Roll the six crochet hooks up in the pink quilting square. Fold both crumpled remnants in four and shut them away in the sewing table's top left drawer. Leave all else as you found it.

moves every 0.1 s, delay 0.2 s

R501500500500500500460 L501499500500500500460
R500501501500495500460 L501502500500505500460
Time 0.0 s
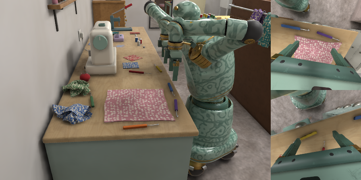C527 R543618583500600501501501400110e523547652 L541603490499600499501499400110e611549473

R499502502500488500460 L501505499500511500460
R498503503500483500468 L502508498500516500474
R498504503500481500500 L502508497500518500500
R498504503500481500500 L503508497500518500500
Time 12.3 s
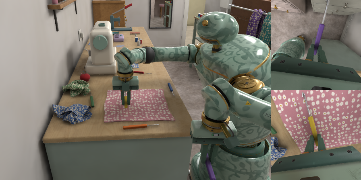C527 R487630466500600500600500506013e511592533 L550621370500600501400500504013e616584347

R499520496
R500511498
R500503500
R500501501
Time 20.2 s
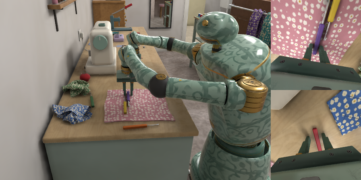C527 R494638581500600500527500596039e557600614 L486637502500600500400500494022e521593440

R500499500500500500494
hold
R501499500500500500494
hold
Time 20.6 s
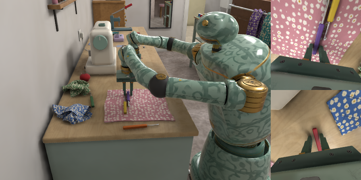C527 R494638581500600500527500596027e557600614 L486637502500600500400500494022e521593440

R501499500500500501494
hold
R500500499500500500495
hold
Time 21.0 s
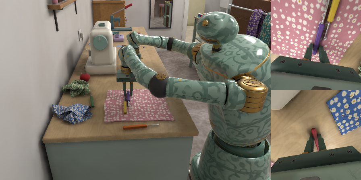C527 R494638581500600500527500596015e557600614 L486637502500600500400500494022e521593440

hold
R501499500
R501499500500500500496
R501499500500500500504
hold
L501498500
R501492500 L501492500
R501483500 L501484499
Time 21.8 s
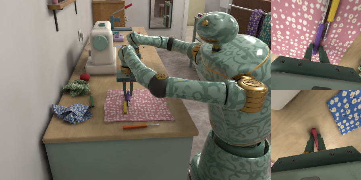C527 R494638581500600500527500596013e557600614 L486637502500600500400500494022e521593440

R500478500 L501479499
R500479500 L501479500
R500487500 L501486501
R501494500
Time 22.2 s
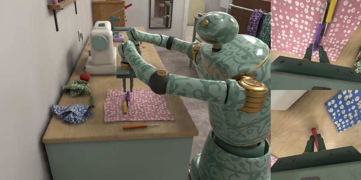C527 R494632581500600500527500596013e556598614 L486631502500600500400500494022e522589440

hold
hold
R501496491500505500500 L502494479500500500523
R502494483500510500500 L503490458
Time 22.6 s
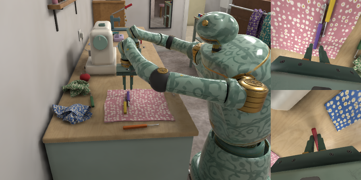C527 R494630581500600500527500596013e555597614 L486628502500600500400500494022e522587441

R502492478501513500500 L504488446
R502492479500513500500 L505488447
R502492480499513500500 L504490450499501500500
R502492480500513500500 L504493454499503499500e504500459
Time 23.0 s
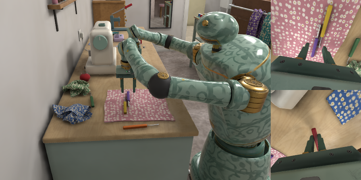C527 R494628575500600500538500592013e553596612 L487625489500600501400500494045e520586426

R502492479500513500500 L504496464499509499500
R502492479500513500500 L503498476499515499500
R501493479499513500500 L502500483499519500500
R501493479499512500500 L502500484500519500500
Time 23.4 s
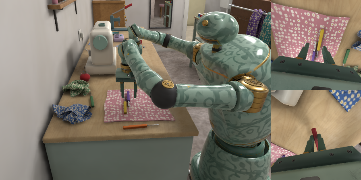C527 R495624566500600500557500582013e549593610 L489622469500600500400500503045e521585408

R502494479500512500500 L502501483500519500500
R502495479500513500500 L502501483499519500500
R501495475500513500500 L502502483499519500500
R500495470500513500500 L503502484500518500500e504504486
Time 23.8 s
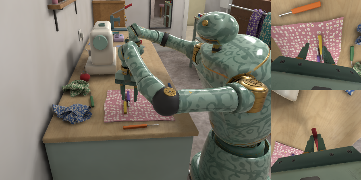C527 R495622558500600500569500572013e544590607 L489623463500600500404500527045e522589403

R500497466500513500500 L502502483500518500500e504503486
R500499464499513500500 L502502483500518500500e505502485
R500501464499513500500 L502502484500519500500e505502486
R500502464500512500500 L502502484499519500500e505503487
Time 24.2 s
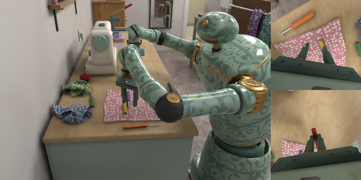C527 R495621545500600500583500555013e538587602 L490624456500600500416500555045e524591397

R500501464500512500500 L503502484499518500500e505503488
R499501463499513500500 L503502484500518500500e506502487
R499501464499513501500 L502502484500518500500e506503487
R500502464500512501500 L502502484500519500500e506503487
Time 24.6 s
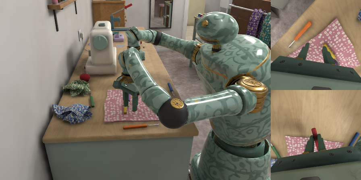C527 R495622529500600500592499539013e529584593 L491625449500600500434500575045e526592391

R499502464500512500500 L502502483500519500500e507502487
R500502464499513500500 L502501483500518500500e507503488
R500502463499513500500 L503502484500519500500e507503488
R500504466500512500500 L502504484500518500500e507502488
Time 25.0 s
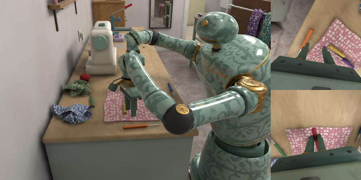C527 R494623516500600501597500524013e522581582 L491626443500600500454500589045e529593385

R500513473500508500500 L502506485500517500500
R501521483499505501500 L502508487500515500500
R501517493 L502507493499509500500
R500506498
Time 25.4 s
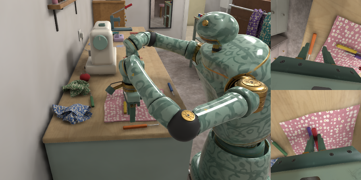C527 R494625502500600501600499508013e517580571 L492628436500600500479499598045e532595380

L501499500
L501499500500500500500
R501501500 L500501500
R501511501 L500512498
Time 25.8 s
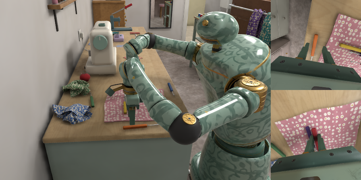C527 R494630500500600500600500506013e516583570 L492630434500600500487500599045e533597379

R501520501 L500522496
R501519501 L500522497
R501511501 L500513499
R501504501 L501505500
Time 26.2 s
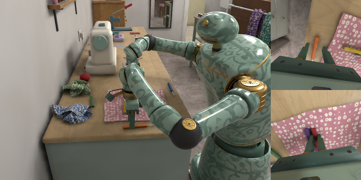C527 R494636501500600500600500506013e516586570 L492636433500600500487500599045e533601379

hold
hold
hold
R501500500501500500510 L501499500500500500494
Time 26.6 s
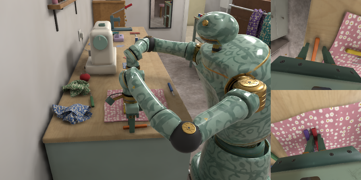C527 R494637501500600499600500506013e516588571 L492639433500600500487500599045e534604378

R501500500501500500507
L500499500500500500494
hold
L501499500500500500494
